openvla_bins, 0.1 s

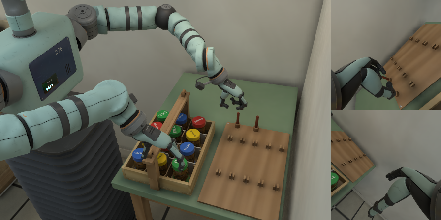R -7 123 742, 9 78 62, 93 16 -34, 81, tips 13 -10 103, 18 89 104, 3 90 105. L 232 -4 1041, 9 77 63, -93 -16 33, 14, tips 14 -21 91, 14 -58 92, 5 -37 63. Base. Camera 1624, -9 -78 -62

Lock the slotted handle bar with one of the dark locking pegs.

128 128 128 128 128 128 255 128 128 128 128 128 128 128 128 128 145 127 133 128 128 128 53 128 131 128 128 128 128 128 128 128 128 128 128
